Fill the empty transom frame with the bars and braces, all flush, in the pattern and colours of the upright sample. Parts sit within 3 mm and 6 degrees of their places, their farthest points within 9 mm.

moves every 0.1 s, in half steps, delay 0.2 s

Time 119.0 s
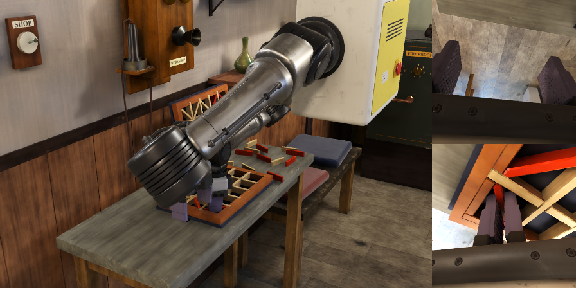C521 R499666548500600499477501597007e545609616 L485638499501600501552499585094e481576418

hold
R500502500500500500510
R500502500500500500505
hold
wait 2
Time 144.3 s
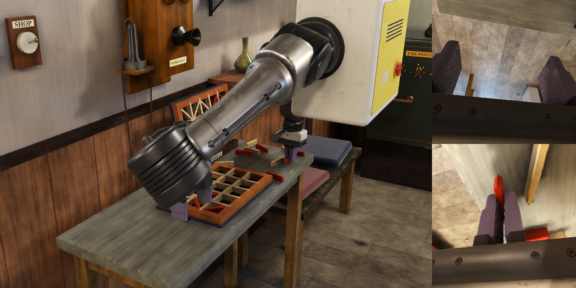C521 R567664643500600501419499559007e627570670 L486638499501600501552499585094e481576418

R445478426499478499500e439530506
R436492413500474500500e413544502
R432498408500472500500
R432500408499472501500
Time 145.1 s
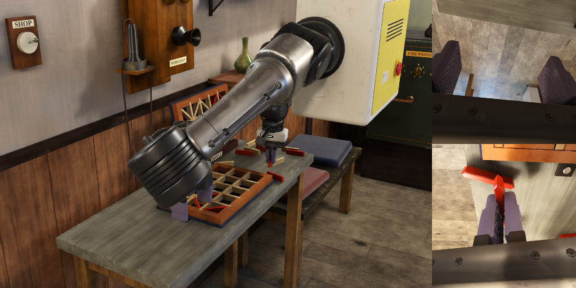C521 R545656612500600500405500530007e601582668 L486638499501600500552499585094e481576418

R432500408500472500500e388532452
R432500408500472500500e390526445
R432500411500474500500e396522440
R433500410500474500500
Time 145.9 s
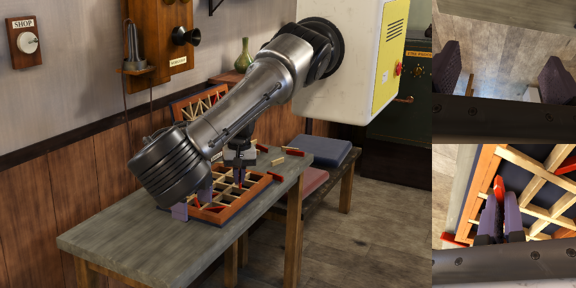C521 R516656573500600500401500490007e556595645 L486638499501600500552499585094e481576418

R473516460499486501500
R487516482499492501500
R496510496
hold
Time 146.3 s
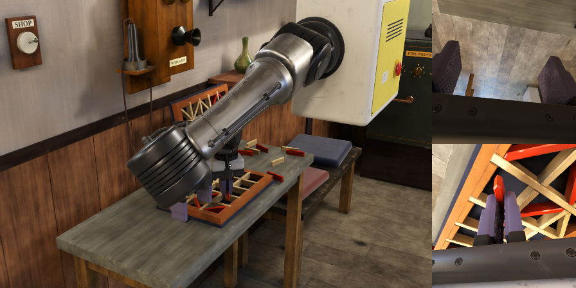C521 R507659561500600500403500478007e544597633 L485638498501600500552499585094e481576418

R500500500
hold
hold
R501504501501500499500
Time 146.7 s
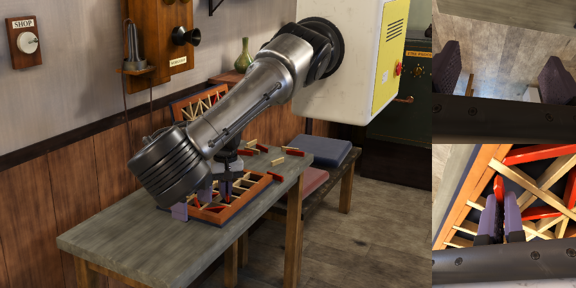C521 R507660560500600500403500477007e544598632 L486638499501600501552499585094e481576418

R500510500
R501510499
R501510499
R500518500
R500526500
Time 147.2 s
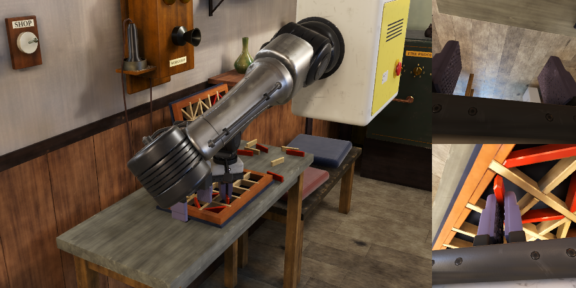C521 R507661560501600500403501477007e544599631 L486638499501600501552499585094e481576418

R501528501
R501524501
R501512501
R500504500
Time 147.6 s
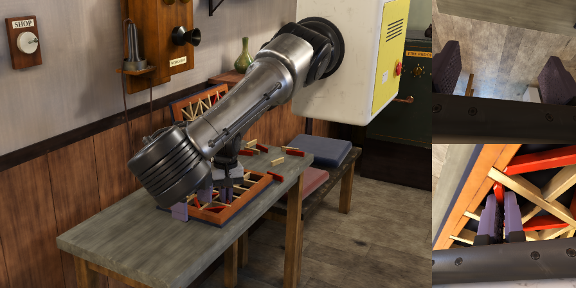C521 R507665560501600500403501477007e545600630 L486638499501600501552499585094e481576418

hold
hold
R500500500
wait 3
R500500500500500500510
R500500500500500500504
hold
hold
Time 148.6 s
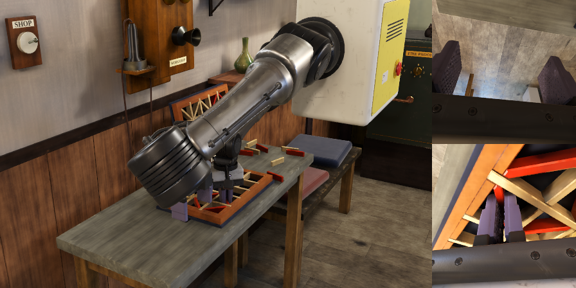C521 R507666560501600500403501477007e545600630 L486638499501600501552499585094e481576418

hold
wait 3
R500476500
R501454504500502500500
R514458528500510500500
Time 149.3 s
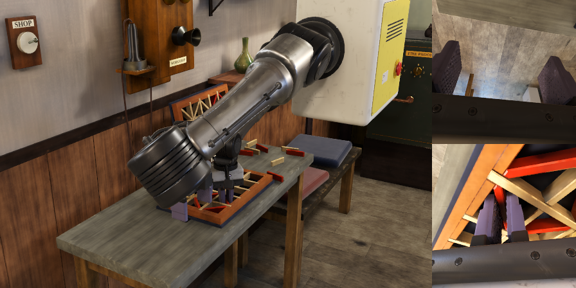C521 R507666560501600500403501477011e545600630 L486638499501600501552499585094e481576418

R531480553500520500500
R548494575500528500500
R554498585500530500500
R554500588500532500500
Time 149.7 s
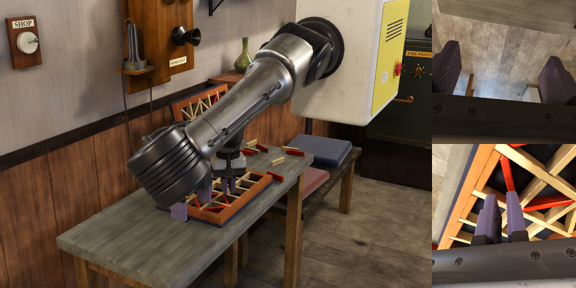C521 R510658566500600500401500484011e548598637 L485638499501600501552499585094e481576418

R553500587500532500500
R554502585500532500500
R554500588500532500500
R554500588500534500500
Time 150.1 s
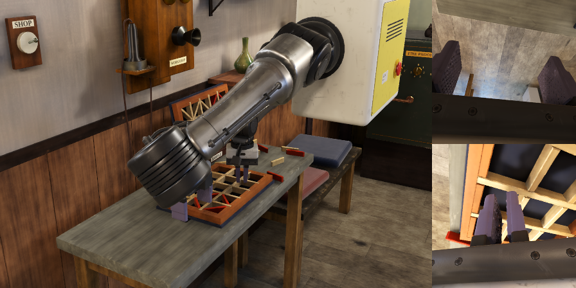C521 R521658584500600500400500507011e565596651 L486638499501600501552499585094e481576418

R554500588500534500500
R554502588500532500500e587462541
R553500587500532500500
R551500588500532500500
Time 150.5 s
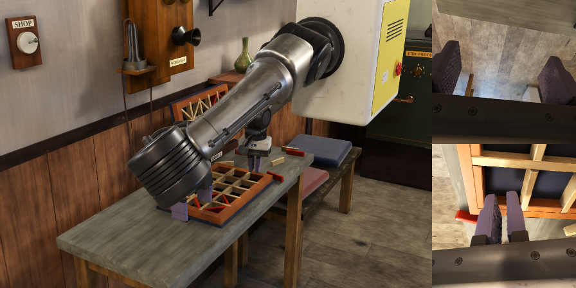C521 R533658603500600500405500532011e585591662 L486638499501600501552499585094e481576418

R553500587500532500500
R554502588501532499500
R553502587500532500500
R549504582500530500500
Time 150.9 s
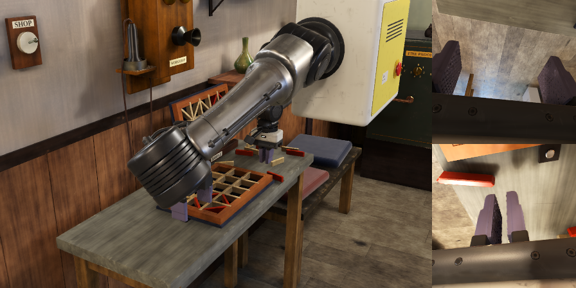C521 R544658622500600500415500553011e604582669 L486638499501600501552499585094e481576418

R545508572500528500500
R532512552500522500500
R519514531500514500500
R508510515
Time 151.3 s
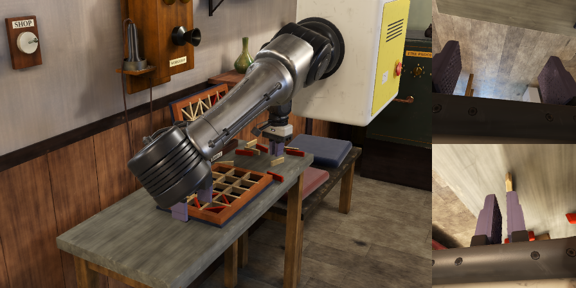C521 R555659639500600500429500571011e620574670 L486638499501600501552499585094e481576418

R501504504
hold
hold
R497506497500500500513
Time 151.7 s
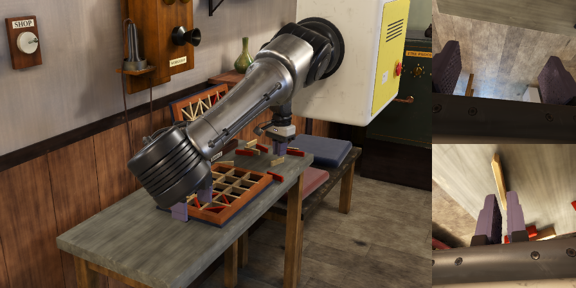C521 R557661644500600500434500575011e622572670 L486638499501600501552499585094e481576418

R495510494
R493510493
R493510493
R495510494
R495512494
